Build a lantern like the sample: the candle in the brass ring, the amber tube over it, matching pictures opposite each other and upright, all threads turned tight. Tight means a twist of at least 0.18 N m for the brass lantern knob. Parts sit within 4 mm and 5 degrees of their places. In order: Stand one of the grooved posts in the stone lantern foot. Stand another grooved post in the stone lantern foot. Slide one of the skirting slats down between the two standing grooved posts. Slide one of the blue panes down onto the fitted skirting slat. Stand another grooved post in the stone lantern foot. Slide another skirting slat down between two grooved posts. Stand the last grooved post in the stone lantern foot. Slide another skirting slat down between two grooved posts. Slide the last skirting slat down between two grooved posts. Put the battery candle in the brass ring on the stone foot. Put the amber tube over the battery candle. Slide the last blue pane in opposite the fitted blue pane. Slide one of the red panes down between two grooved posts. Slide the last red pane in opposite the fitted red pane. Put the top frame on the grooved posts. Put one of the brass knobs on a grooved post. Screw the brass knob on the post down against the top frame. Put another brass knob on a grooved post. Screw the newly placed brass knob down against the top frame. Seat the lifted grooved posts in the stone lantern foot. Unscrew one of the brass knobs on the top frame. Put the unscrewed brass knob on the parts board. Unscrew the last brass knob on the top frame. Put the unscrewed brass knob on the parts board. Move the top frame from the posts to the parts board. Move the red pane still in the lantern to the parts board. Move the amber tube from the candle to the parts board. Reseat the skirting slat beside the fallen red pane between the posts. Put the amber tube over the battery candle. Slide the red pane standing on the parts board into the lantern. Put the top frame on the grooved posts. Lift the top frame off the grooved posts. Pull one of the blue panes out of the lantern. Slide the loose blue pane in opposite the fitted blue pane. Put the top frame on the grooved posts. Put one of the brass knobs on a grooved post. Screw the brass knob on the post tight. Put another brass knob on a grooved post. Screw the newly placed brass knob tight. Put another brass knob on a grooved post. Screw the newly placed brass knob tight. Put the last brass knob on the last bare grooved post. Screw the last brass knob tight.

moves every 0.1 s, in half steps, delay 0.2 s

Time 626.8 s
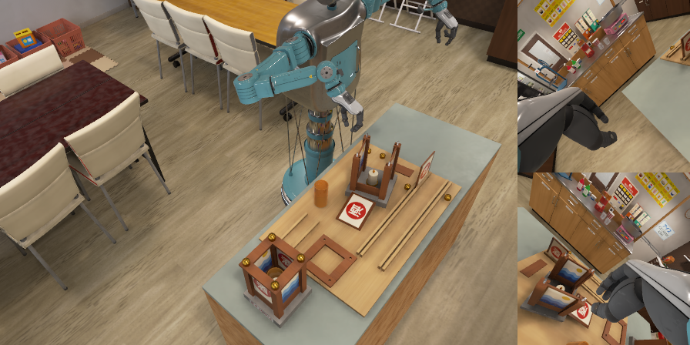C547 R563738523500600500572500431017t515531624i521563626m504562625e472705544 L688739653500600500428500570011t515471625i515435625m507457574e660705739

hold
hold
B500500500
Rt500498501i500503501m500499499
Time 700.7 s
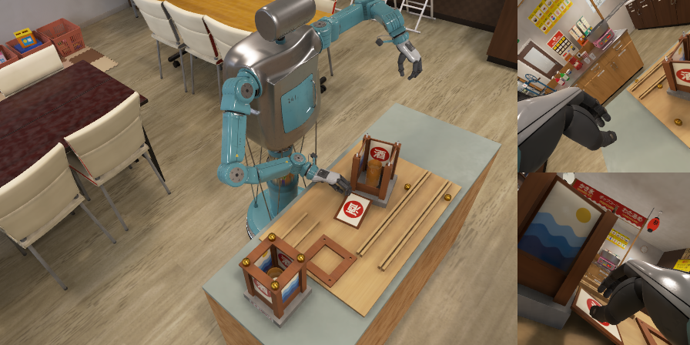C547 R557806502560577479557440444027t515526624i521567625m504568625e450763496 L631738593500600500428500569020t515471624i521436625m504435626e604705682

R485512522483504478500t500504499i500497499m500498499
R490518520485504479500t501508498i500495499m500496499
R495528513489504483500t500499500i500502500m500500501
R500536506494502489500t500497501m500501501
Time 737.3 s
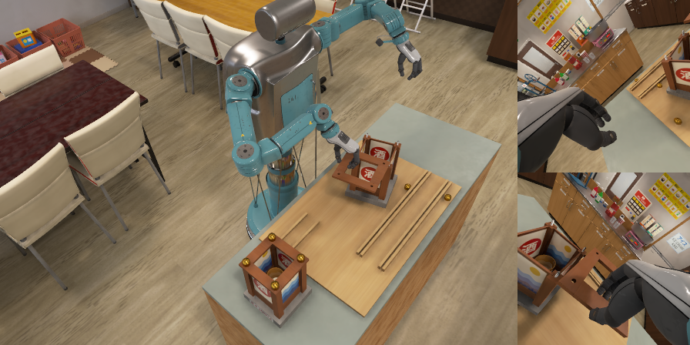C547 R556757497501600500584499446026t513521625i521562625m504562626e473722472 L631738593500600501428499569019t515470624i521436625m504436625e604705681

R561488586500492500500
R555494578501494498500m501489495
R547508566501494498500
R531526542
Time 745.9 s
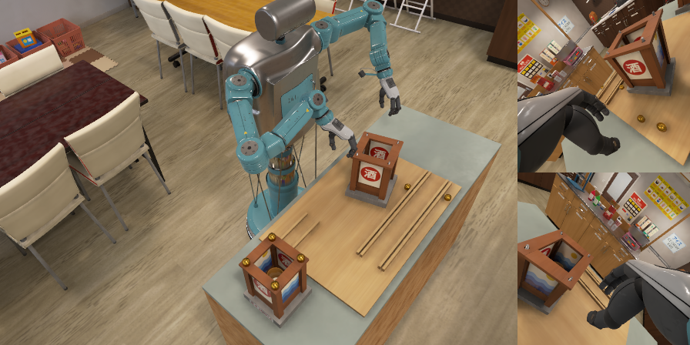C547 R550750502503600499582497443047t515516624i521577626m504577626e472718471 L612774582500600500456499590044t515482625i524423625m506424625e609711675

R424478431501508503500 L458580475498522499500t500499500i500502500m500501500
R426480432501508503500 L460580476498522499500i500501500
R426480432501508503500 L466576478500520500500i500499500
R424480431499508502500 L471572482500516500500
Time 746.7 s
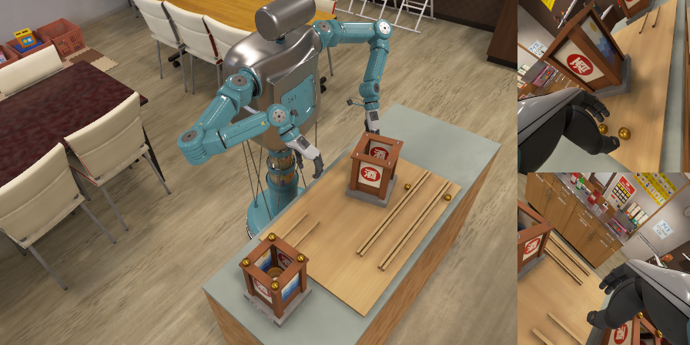C547 R517741473501600500575499434047t515516624i521577626m504577626e427709479 L597806572500600500483500599040t515481625i524426626m506426625e615726658

R470492473
R488496491500502500500
R500500500
hold
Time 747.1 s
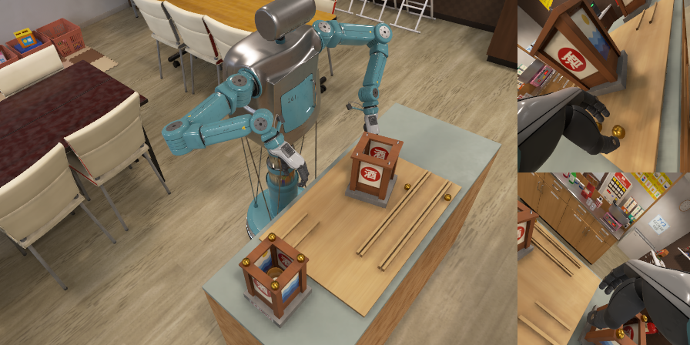C547 R506738463500600500573500431047t515516624i521577626m504577626e416705486 L596810572500600500484500599040t515481625i524426625m506426625e615728657

hold
hold
L501520498e502506490
L503540499e500516485
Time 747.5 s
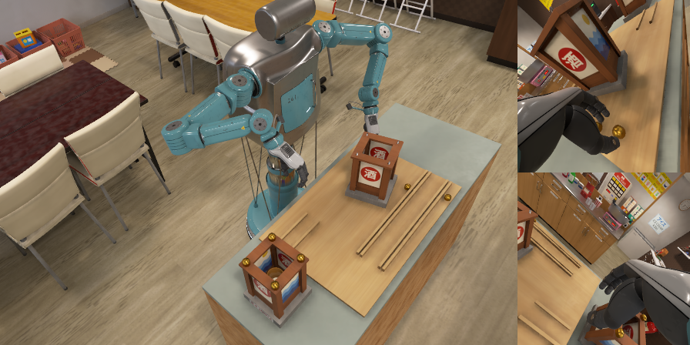C547 R506738463500600500572500431047t515516624i521577626m504577626e416705486 L596810572500600500484500599040t515481625i524426626m506426625e615728657

L501548498
L500544500
L500526500
L500508500
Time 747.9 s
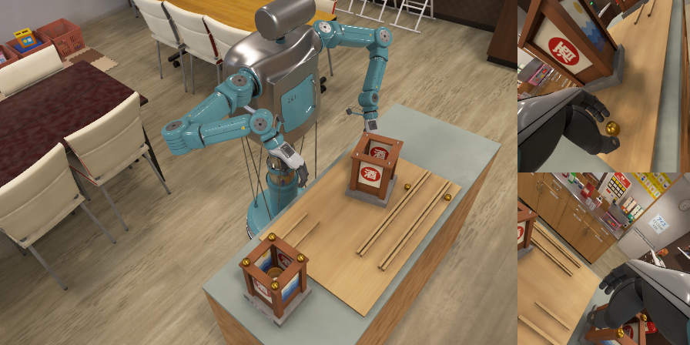C547 R506738463500600500572500431047t515516624i521577626m504577626e416705486 L597818572500600500484500599040t515481625i524426626m506426625e615731654

L500502500
Lt500496500i500503500m500503500
Lt500494500i500505500m500505500
hold
Lt500493500i500505500m500505500
Lt500493499i500505500m500505500
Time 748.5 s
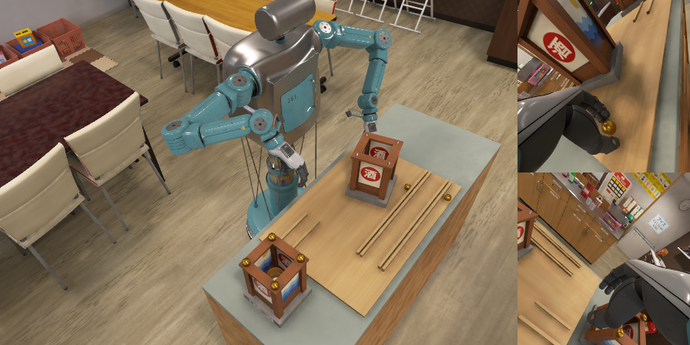C547 R506738463500600500572500431047t515516624i521577626m504577626e416705486 L597820572500600500484500599038t515481625i524428626m506428625e614733653

Lt500492499i500505500m500505500
Lt500492499i500505500m500505500
Lt500494500i500506500m500505500
Lt500495500i500506500m500505500
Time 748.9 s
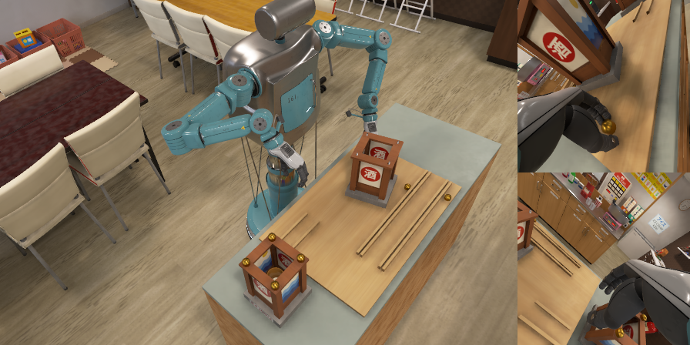C547 R506738463500600500572500431047t515516624i521577626m504577626e416705486 L597820572500600501484499599028t515477625i524434626m506434625e614733653

Lt500501500i500507500m500501500
Lt500498499i500503499m500501499
Lt501490497i499505498m500504498
Lt502481495i498507497m500508497
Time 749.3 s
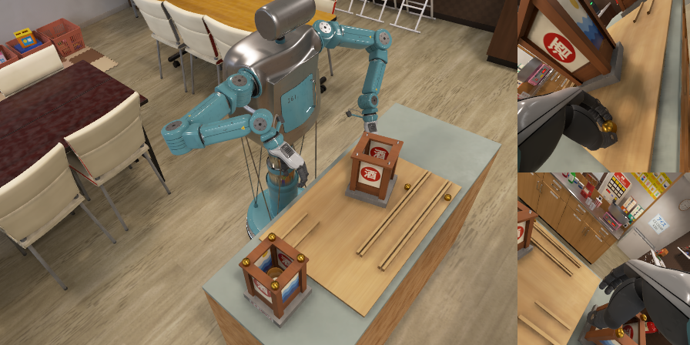C547 R506738463500600500572500431047t515516624i521577626m504577626e416705486 L597820571500600500484500599020t515473625i524438626m506438626e614733653

Lt502478493i498510496m500509496
Lt502480494i498511496
Li498512496m499509496
hold
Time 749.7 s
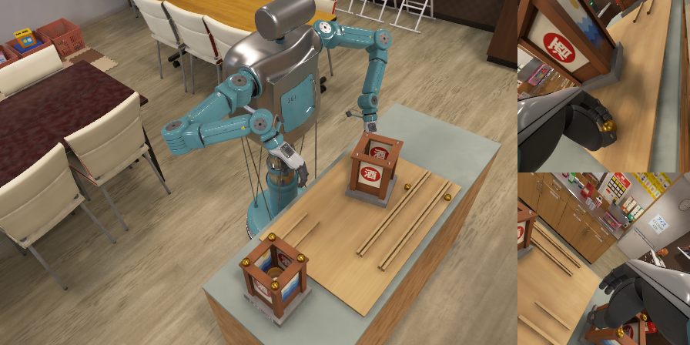C547 R506738463500600500572500431047t515516624i521577626m504577626e416705486 L597820572500600500484500599017t515470624i524438626m507439625e614733654

hold
L501484503
L501466503
L501456498
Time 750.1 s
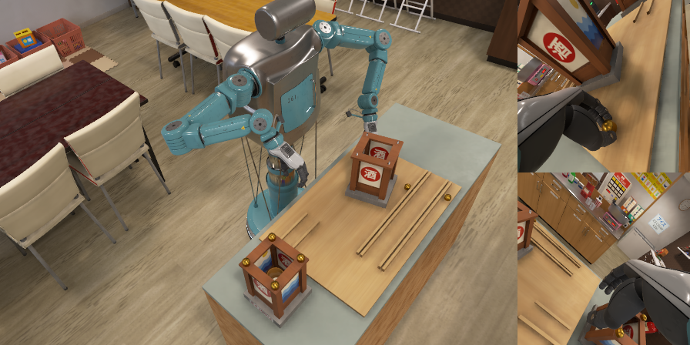C547 R506738463500600500572500431047t515516624i521577626m504577626e416705486 L597820572500600500484500599017t515470624i524438626m506439625e614733654

L499462497
L501476498
hold
L500498500
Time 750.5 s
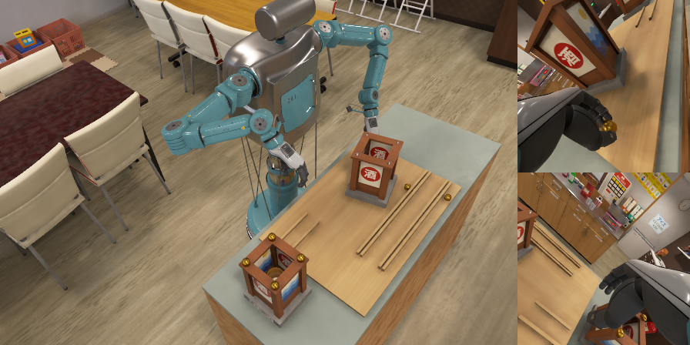C547 R506738463500600500572500431047t515516624i521577626m504577626e416705486 L597813572500600500484500599017t515470624i524438626m506439625e615729656

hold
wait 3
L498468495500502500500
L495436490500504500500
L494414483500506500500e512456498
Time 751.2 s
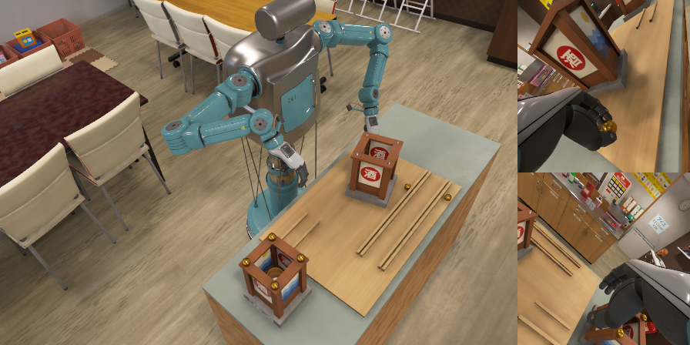C547 R506738463500600500572500431047t515516624i521577626m504577626e416705486 L597812572500600500484500599017t515470624i524438626m506439625e615728656

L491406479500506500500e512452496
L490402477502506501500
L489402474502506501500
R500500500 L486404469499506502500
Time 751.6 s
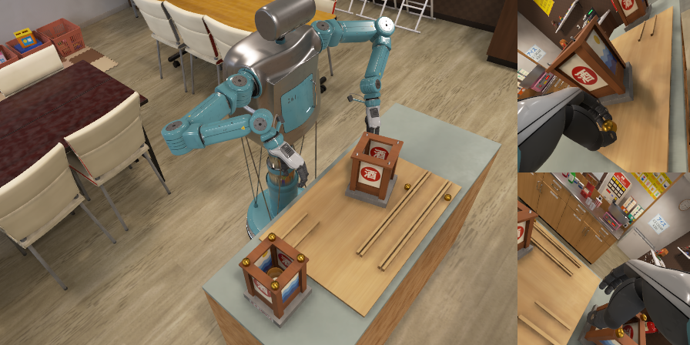C547 R506738463500600500572500431047t515516624i521577626m504577626e416705486 L595795569500600500487500599017t515470624i524438626m506439625e617720656

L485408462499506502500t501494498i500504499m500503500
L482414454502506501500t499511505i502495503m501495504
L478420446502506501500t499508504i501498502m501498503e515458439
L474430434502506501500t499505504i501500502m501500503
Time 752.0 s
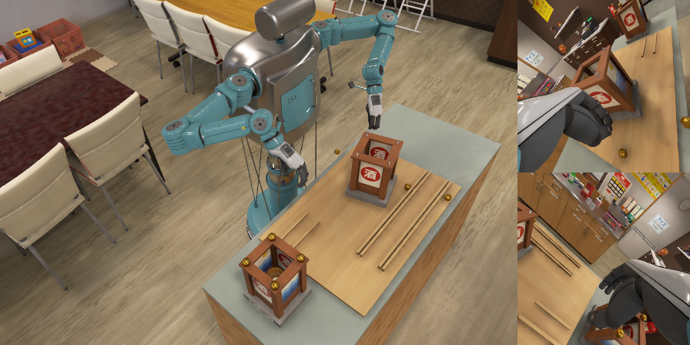C547 R506738463500600500572500431047t515516624i521577626m504577626e416705486 L593774562499600500492500600000t516456620i522446623m506447622e619712652

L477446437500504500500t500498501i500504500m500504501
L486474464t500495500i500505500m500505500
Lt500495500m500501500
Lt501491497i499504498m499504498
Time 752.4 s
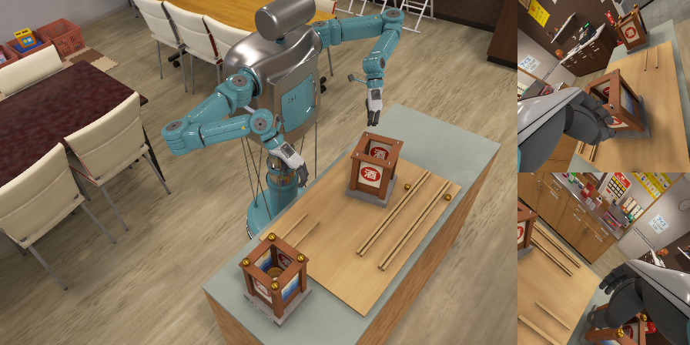C547 R506738463500600500572500431047t515516624i521577626m504577626e416705486 L588760550499600502496498600002t515463625i524445626m507446626e622704638

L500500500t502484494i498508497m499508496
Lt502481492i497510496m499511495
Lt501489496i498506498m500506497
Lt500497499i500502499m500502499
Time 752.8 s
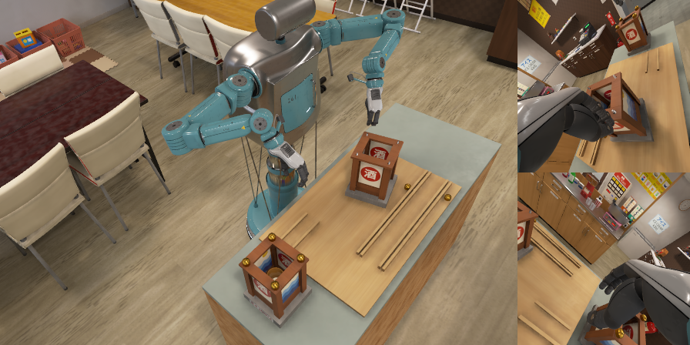C547 R506738463500600500572500431047t515516624i521577626m504577626e416705486 L587759548499600501496499600000t515457624i524449625m506449625e622704636

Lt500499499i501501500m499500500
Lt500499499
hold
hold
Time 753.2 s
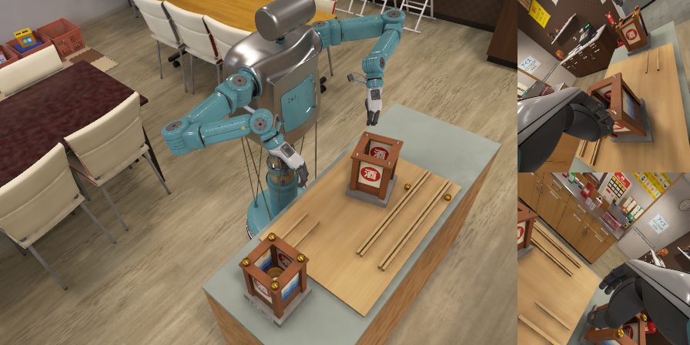C547 R506738463500600500572500431047t515516624i521577626m504577626e416705486 L587759548499600501496499600000t516457624i524449625m507450625e622704636

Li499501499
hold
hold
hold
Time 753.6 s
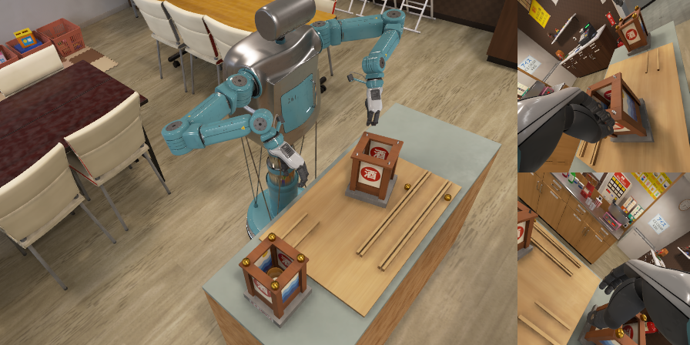C547 R506738463500600500572500431047t515516624i521577626m504577626e416705486 L587759548499600501496499600000t515458624i524449625m506450625e622704636

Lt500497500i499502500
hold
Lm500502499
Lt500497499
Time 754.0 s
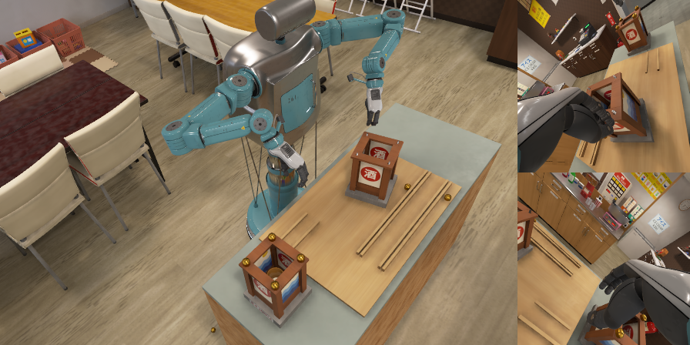C547 R506738463500600500572500431047t515516624i521577626m504577626e416705486 L587759548499600501496499600000t515458624i524449625m506450625e622704636

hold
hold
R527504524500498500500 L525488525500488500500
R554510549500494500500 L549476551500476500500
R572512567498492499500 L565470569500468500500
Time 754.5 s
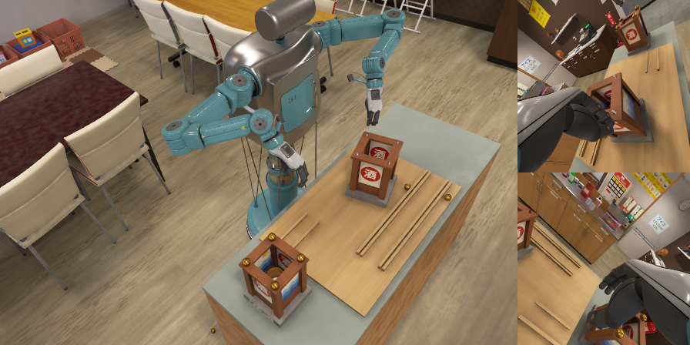C547 R506738463500600500572500431047t515516624i521577626m504577626e416705486 L587759548499600501496499600000t515458624i524449626m506450625e622704636

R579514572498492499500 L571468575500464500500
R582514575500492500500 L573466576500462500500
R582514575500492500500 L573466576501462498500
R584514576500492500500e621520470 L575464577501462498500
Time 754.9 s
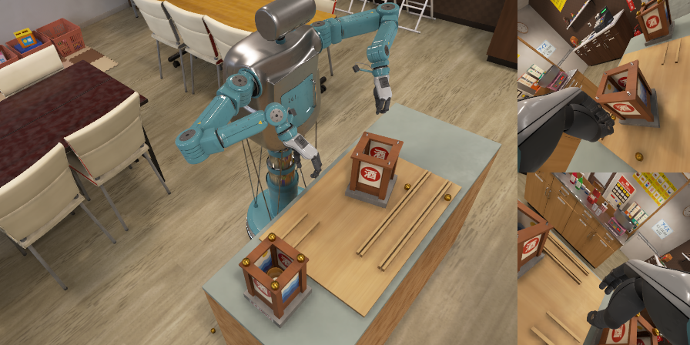C547 R520741476501600499576499435047t515516624i521577626m504577626e431710477 L600753561499600500474499597000t515458624i524449626m506450625e619703654

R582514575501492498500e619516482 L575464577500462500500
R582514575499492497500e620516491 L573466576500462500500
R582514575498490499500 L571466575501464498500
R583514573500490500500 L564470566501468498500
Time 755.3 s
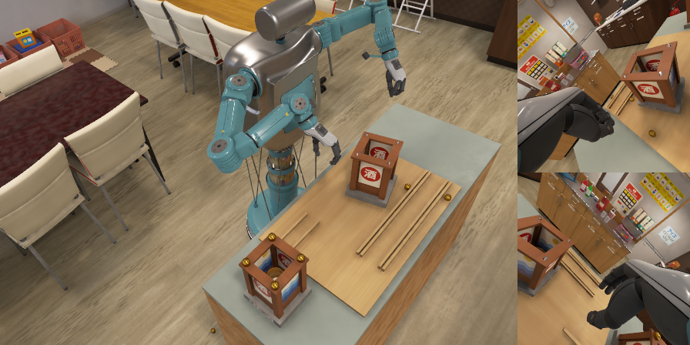C547 R537744492501600500579499439047t515516624i521577626m504577626e456715471 L616745578499600500448500586000t515458624i524449626m506450625e611703671

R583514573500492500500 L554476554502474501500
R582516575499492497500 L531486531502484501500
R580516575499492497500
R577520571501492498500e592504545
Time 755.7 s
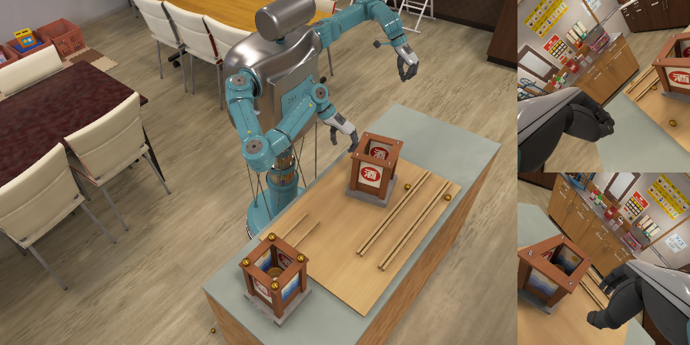C547 R555747508501600499583499444047t515516624i521577626m504577626e482718473 L629739592499600500430500571000t515458624i524449626m506450625e604705681

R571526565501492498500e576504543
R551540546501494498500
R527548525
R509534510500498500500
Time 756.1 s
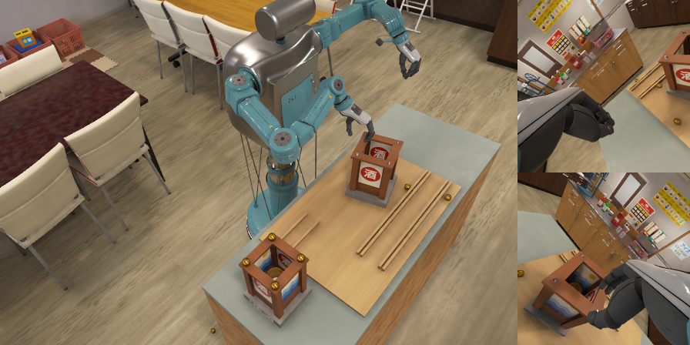C547 R572751523502600499586498449047t515516624i521577626m504577626e502720482 L630738593499600500428499569000t515458624i524449626m506450625e604705681

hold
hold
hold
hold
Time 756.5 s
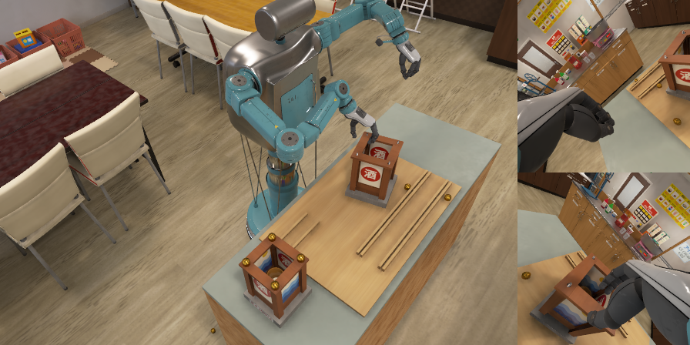C547 R575758526502600499587498451047t515516624i521577626m504577626e505723485 L630738593499600500428499569000t515458624i524449626m506450625e604705681

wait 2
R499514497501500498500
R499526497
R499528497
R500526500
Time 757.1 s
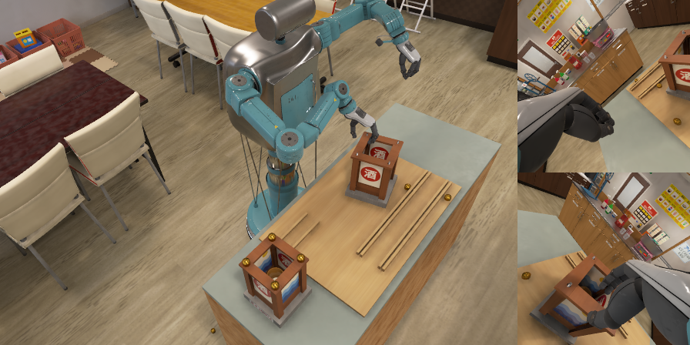C547 R575759526502600499587497451047t515516624i521577626m504577626e504724485 L630738593499600500428499569000t515458624i524449626m506450625e604705681

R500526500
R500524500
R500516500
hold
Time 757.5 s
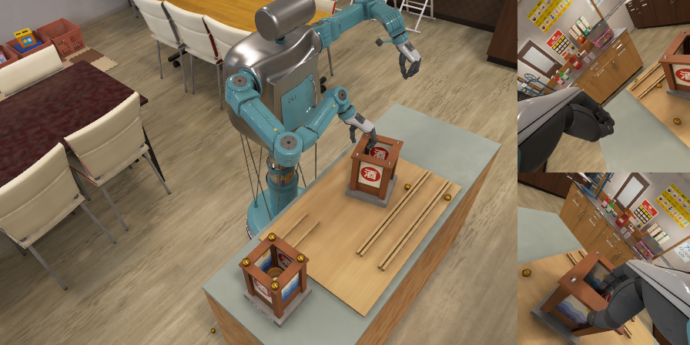C547 R575765526503600499587497451047t515516624i521577626m504577626e503727485 L630738593499600500428499569000t515458624i524449626m506450625e604705681

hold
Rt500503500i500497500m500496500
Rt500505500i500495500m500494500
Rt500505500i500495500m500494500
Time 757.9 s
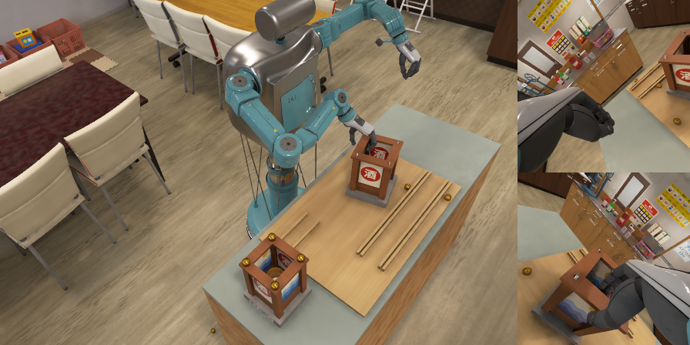C547 R575767526503600499587497451047t515516624i521577626m504577626e502729485 L630738593499600500428499569000t515458624i524449626m506450625e604705681

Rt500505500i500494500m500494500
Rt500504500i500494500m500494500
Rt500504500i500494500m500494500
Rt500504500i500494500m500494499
